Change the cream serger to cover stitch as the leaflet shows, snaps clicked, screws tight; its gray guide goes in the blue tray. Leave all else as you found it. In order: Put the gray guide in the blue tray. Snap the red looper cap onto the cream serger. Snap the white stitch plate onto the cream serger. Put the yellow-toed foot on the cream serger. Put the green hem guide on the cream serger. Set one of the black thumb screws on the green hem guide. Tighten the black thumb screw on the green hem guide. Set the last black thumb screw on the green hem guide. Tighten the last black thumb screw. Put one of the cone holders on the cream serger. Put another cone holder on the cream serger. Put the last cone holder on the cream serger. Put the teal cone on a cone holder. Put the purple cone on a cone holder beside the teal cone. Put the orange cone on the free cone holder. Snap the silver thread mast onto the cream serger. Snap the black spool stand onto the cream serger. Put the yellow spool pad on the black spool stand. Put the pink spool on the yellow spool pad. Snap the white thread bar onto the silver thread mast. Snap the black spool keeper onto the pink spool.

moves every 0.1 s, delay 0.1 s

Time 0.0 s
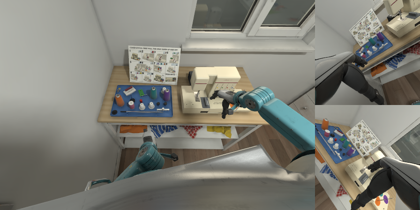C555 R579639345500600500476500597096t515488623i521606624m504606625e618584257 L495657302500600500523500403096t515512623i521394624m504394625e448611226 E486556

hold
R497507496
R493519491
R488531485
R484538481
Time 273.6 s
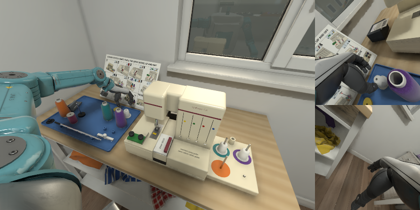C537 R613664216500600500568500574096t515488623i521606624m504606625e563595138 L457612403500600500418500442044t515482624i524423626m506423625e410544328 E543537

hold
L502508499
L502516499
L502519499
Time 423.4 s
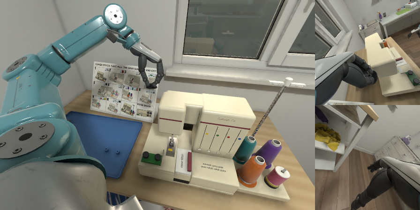C537 R609664198500600500579500562096t515488623i521606624m504606625e547595129 L502552359500597477401498490007t515463624i524442625m506441625e423538339 E552537

L548471487499496500500
L549472487499496500500e545491521
L549473486499495500500e547487517
L549475485499494500500e545486512
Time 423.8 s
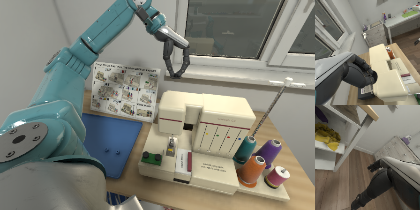C537 R609664198500600500579500562096t515488623i521606624m504606625e547595129 L523540353501597475401496483007t515463624i524442625m506441625e443534348 E552537

L550479484499494500500
L551482482500493500500
L552486481501492500500
L553490480501491500500
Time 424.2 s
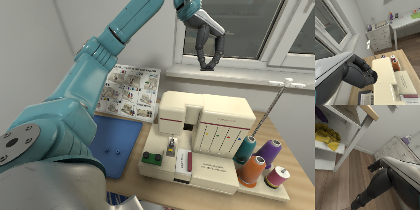C537 R610664198500600500579500562096t515488623i521606624m504606625e547596129 L545532346502597475404495473007t515463624i524442625m506441625e463529351 E552537

Re500501500 L553496478501490500500e542485495
L551504477502489500500
L549511476503488500500
L546520475503487500500
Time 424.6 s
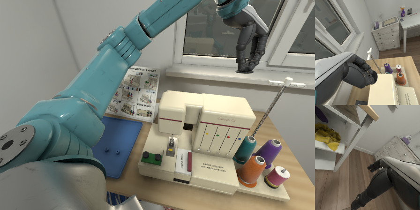C537 R609664198500600500579500562096t515488623i521606624m504606625e547595129 L564532337505597477408495460007t515463624i524442625m506441625e477524349 E552537

L542529474504486500500
L536537475504486501500
L531542476504486501500
L526546477505486502500e530508488
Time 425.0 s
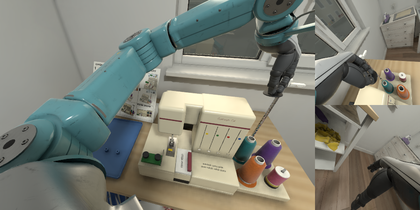C537 R609664198500600500579500562096t515488623i521606624m504606625e547595129 L582545327507598484418496442007t515463624i524442625m506441625e492524344 E552537

L523549477505486502500e530507486
L522549477504487502500
L522549478504487502500
L521549478504486503500
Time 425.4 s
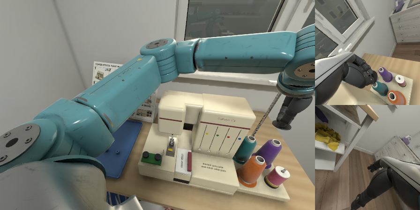C537 R609664198500600500579500562096t515488623i521606624m504606625e547595129 L593568316506600492434498425007t515463624i524442625m506441625e509530336 E552537

L521549478504486503500
L521548479504487503500
L520546480504488503500e532519466
L515538485502491502500
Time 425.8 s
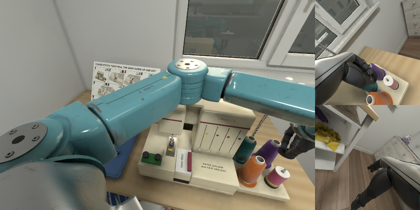C537 R609664198500600500579500562096t515488623i521606624m504606625e547595129 L601588308501600499450500414007t515463624i524442625m506441625e524538323 E552537

L508528491501495501500
L503515497
L501506500
hold
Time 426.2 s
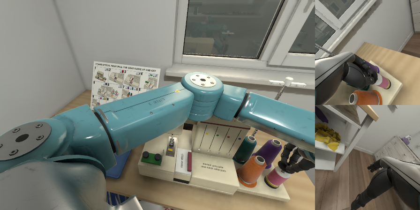C537 R609664198500600500579500562096t515488623i521606624m504606625e547595129 L604596305500600500454500411007t515463624i524442625m506441625e527542319 E552537

hold
L501503499499500501500
L502507499499500502500
L502508499
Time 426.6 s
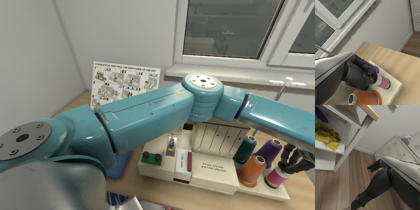C537 R609664198500600500579500562096t515488623i521606624m504606625e547595129 L604598305499600499454499411007t515463624i524442625m506441625e528543318 E552537

L501507500
L500504500
hold
hold
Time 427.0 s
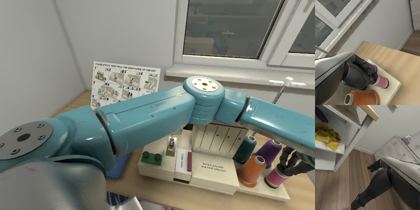C537 R609664198500600500579500562096t515488623i521606624m504606625e547595129 L604599305499600499454498411007t515463624i524442625m506441625e528544317 E552537

L500500500i499505499
L500501500t502488496i499506499m500505498
L500505500t503480492i498510497m500509496
L500509500t503476490i498513495m500511495
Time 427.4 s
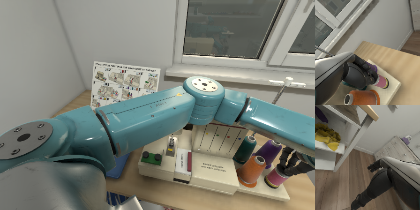C537 R609664198500600500579500562096t515488623i521606624m504606625e547595129 L604600305499600499454498411006t515463624i524442625m506441625e528545317 E552537

L500510500t503476490
L500508500i497513495
L500507500
L500507500499500501500
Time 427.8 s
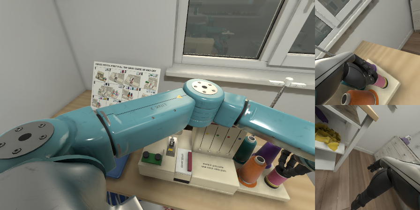C537 R610664198500600500579500562096t515488623i521606624m504606625e547595129 L605602305499600499454499411006t515463624i524443625m506442624e529546317 E552537

hold
hold
L500503500
L500500500t503481493i498509497m500508496
Lt501493498i499503499m500503499
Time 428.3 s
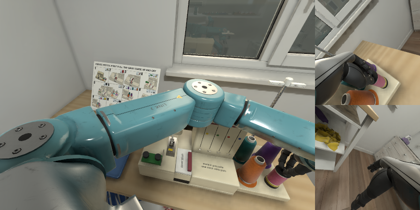C537 R609664198500600500579500562096t515488623i521606624m504606625e547595129 L604602305499600499454498411006t515463624i523443625m506442624e528546317 E552537

L500500500t500501500i500499500m500499500
Lt500501500i500499500
L500500500t500502500i500498500m500498500
Lt500502500i500498500m500498500
Lt500506500i500494500m500494500
Lt500508500i500490500m500490500
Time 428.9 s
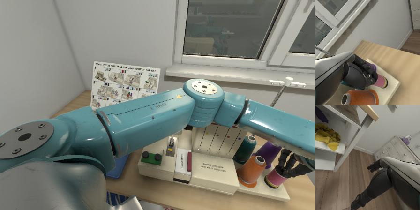C537 R609664198500600500579500562096t515488623i521606624m504606625e547595129 L604602305499600498454498411012t515466624i524440625m506439625e528546317 E552537

Lm500493500
Li500495500m500497501
Li500499500
hold
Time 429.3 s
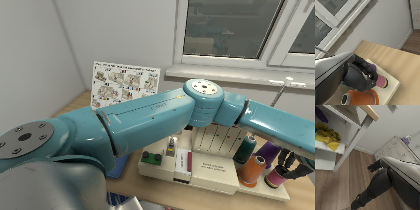C537 R609664198500600500579500562096t515488623i521606624m504606625e547595129 L604602305499600498454498411027t515474624i524431625m506431626e528546317 E552537

L500498500i500501500m500501500
L500486500
L498473501t501503500i500498500m500498500e500482502
L492462504500502501500t501509500i500492500m500492500
L484456507500503503500t500511500i500489500m500489500
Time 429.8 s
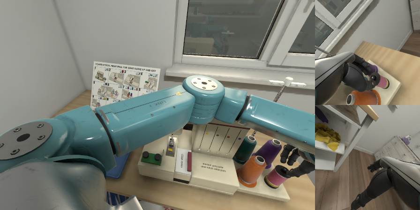C537 R609664198500600500579500562096t515488623i521606624m504606625e547595129 L604594305498600498453498412029t515475624i524431625m506431626e527540319 E552537

L480451509500504504500t500509500
L478450510500504505500
L476450511501505505500e482469514
L475451514501505504500
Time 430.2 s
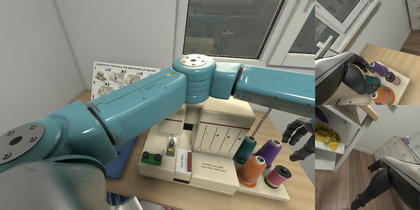C537 R609664198500600500579500562096t515488623i521606624m504606625e547595129 L595574309493600499448496415049t515485624i524421625m506421626e521528326 E552537

L471455519500505503500
L468463525500505502500e467475522
L465471532501506501500e460478524
L462478536501506500500e455489527
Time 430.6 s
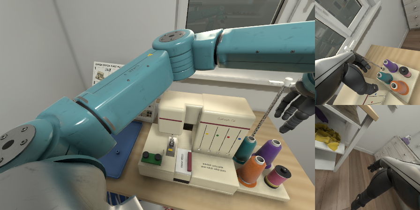C537 R609664198500600500579500562096t515488623i521606624m504606625e547596129 L582556318490600501442495419050t515485624i524421625m506421626e507518335 E552537

L461486539500505499500e452501528
L462492541500505498500e451505525
L462498543500505498500e448511523
L463501544500505497500e446513519
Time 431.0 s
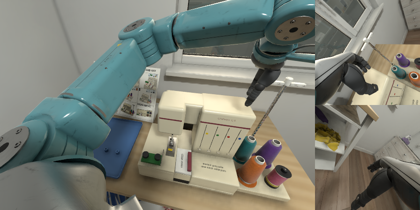C537 R609663198500600500579500562096t515488623i521606624m504606625e547595129 L566550335493600502435497424050t515485624i524421625m506421626e485520346 E552537

L464503544500505497500e448514514
L464503545500504497500e451517510
L465503546500504498500e455518507
L466503547500504498500
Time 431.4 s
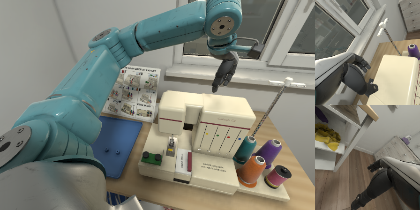C537 R609664198500600500579500562096t515488623i521606624m504606625e547595129 L552551352497600503430500428050t515485624i524421625m506421626e469525350 E552537

L468502547499503498500
L469501547499503499500
L471502547499503500500
L473502546499502500500
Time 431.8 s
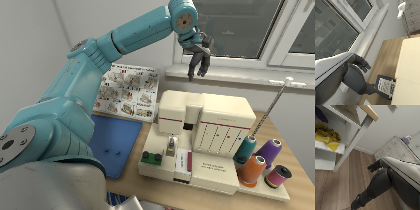C537 R609663198500600500579500562096t515488623i521606624m504606625e547595129 L537552374500600501426501433050t515485624i524421625m506421626e451532350 E552537

L478501538499501500500
L484501527500501500500
L492500515
hold
